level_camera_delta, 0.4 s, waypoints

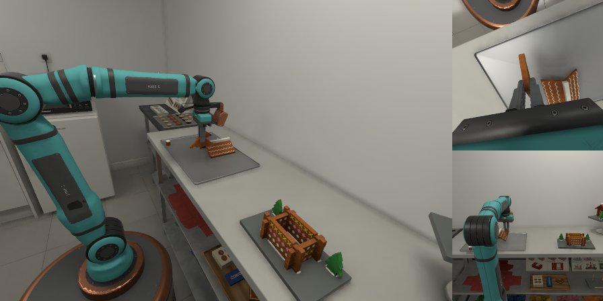R -91 341 845, 0 100 1, -43 -1 90, 11. Camera 473, 2 42 91, 100 -5 0

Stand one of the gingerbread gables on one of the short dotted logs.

R593491356499500499489
